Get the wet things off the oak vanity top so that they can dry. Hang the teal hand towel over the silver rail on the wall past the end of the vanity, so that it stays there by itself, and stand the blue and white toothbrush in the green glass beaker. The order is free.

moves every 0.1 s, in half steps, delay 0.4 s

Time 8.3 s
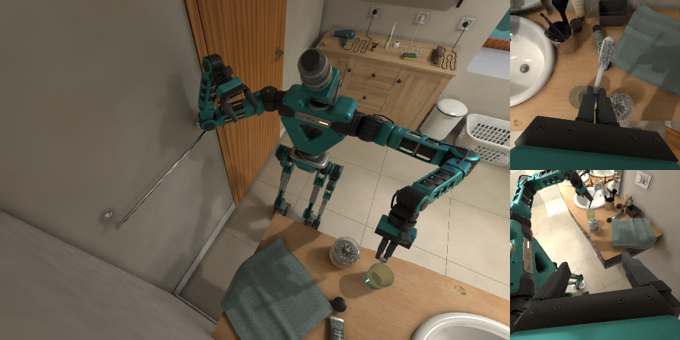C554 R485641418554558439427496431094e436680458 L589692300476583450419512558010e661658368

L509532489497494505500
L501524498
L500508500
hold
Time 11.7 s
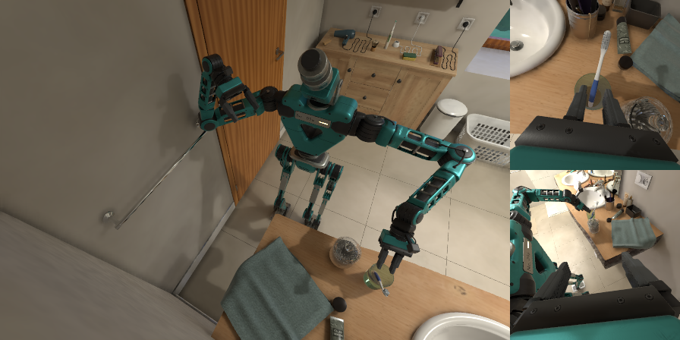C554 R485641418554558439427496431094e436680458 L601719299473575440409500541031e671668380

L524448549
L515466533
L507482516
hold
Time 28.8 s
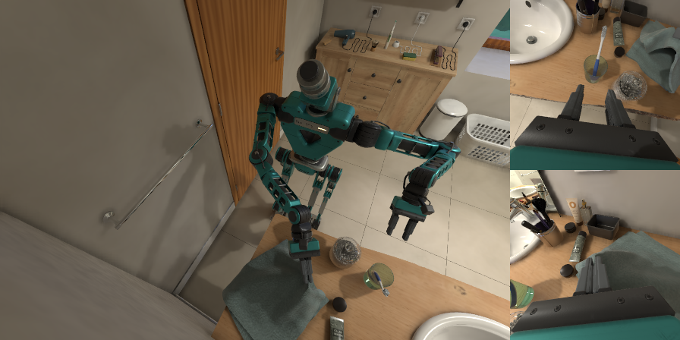C554 R532709289509553416401500490005e497687401 L612701322474576440408500540040e680685399

R500462500e500464500 L500462500e500464500
R500464500e500464500 L500464500e500464500
R500466500e500464500 L500466500e500464500
R500472500e502468501 L500472500e501466503
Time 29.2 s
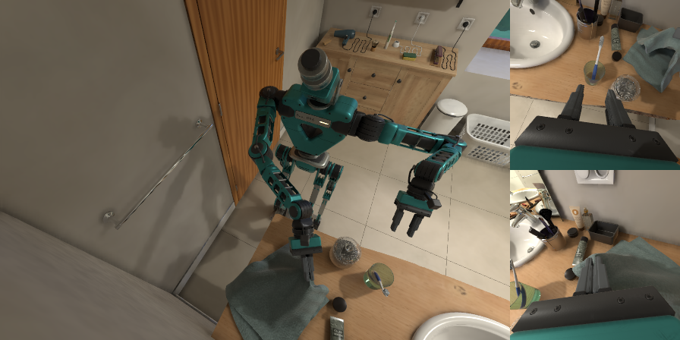C554 R532701288508553416401500490005e497678401 L612692322474576440408500540040e680677399

R500482500e502476501 L500482500e501472505
hold
hold
hold
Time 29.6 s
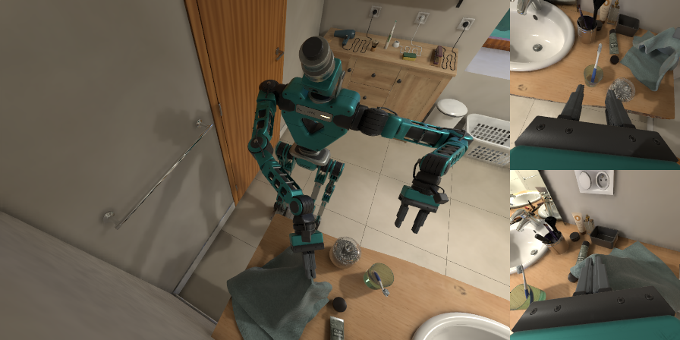C554 R532693288509553416401500490005e497670401 L612684322474576440408500540040e680668399

R500496500
hold
hold
hold
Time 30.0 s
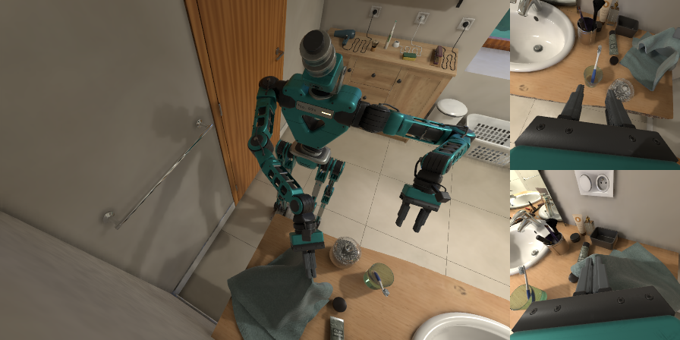C554 R532692288509553416401500490005e497667402 L612683322474576440408500540040e680665400

hold
hold
hold
hold
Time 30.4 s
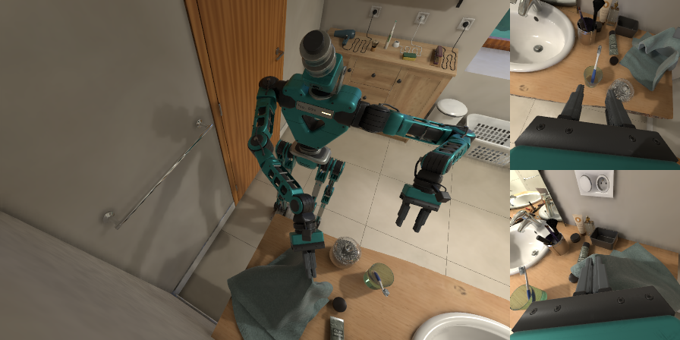C554 R532691288509553416401500490005e497667402 L612683322474576440408500540040e680665400

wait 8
R493478508497506498500
R485454517494512494500
R476430525492518493500
R470414531491524492500e455468508
R468404534489528491500e457454509
R465404535487528490500e464456509
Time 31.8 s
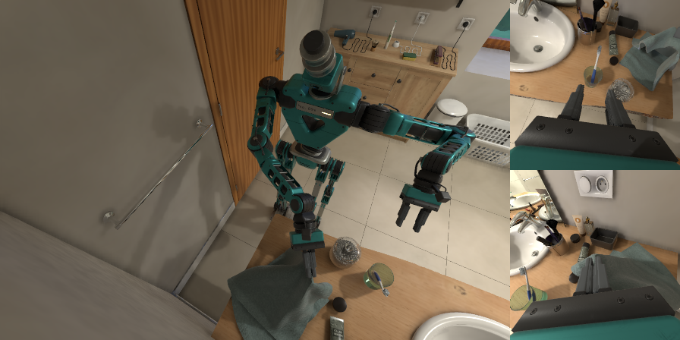C554 R532690289507552415400500492005e495667402 L612683322474576440408500540040e680665400

R465404535487526490500e472462509
R466404538489526491500e475448511 L500500500
R466404538491526492500e483440509
R464406537490526494500e487448511
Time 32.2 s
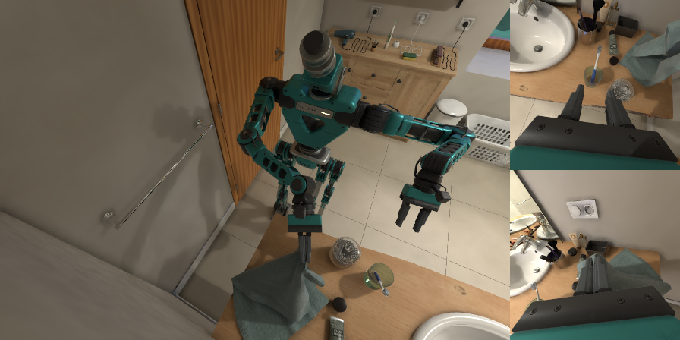C554 R526672296496546411401507508004e486660403 L612683322474576440408500540040e680665400

R460408539489526496500e487442513
R456408539489526498500e490432517
R453410539492524502500e490438520
R452412541493522503500
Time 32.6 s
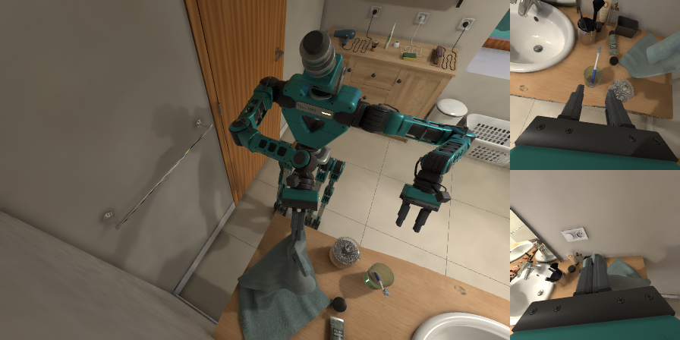C554 R518650304481539410405515526004e480649406 L612682322474575440408500540040e680665400

R449412542494522506500
R446414542495522509500
R444416543494520510500
R441418544494520513500
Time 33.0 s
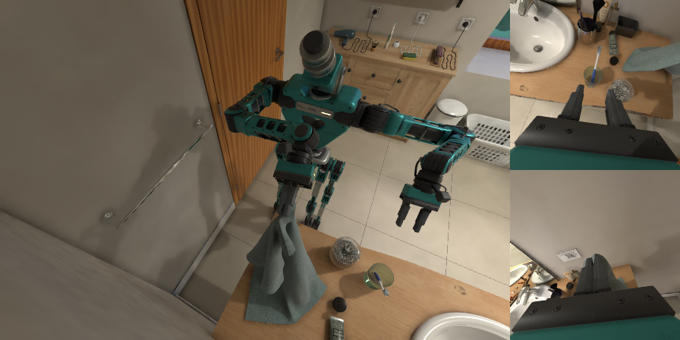C554 R508630313465532412411519542004e477636409 L612683322474576440408500540040e680665400

R441420544498520515500e492448533
R439420543498520515500e492442540
R438420544499520518500
R435422545499518521500
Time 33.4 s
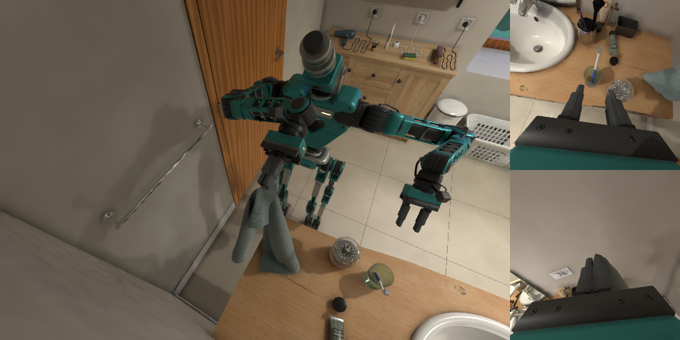C554 R496610322450525417418517555004e475626414 L612682322474575440408500540040e680665400

R434424544499518521500
R433424546501518522500
R434424547502516524500
R434424547502516524500
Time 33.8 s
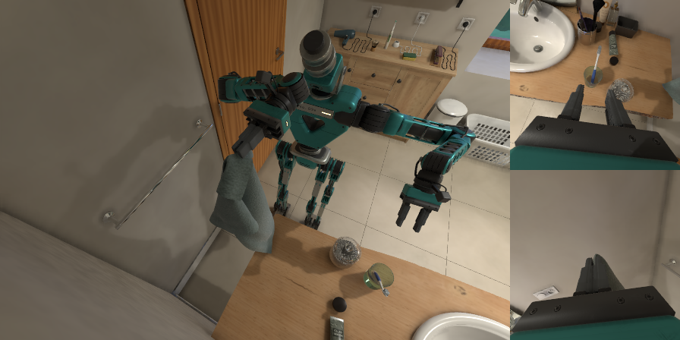C554 R484595331437518424425510565004e473615422 L612682322474575440408500540040e680665400

R433424546500518523500
R434424544500518523500e499468541
R435424545503516523500e500468542
R436422548503516523500
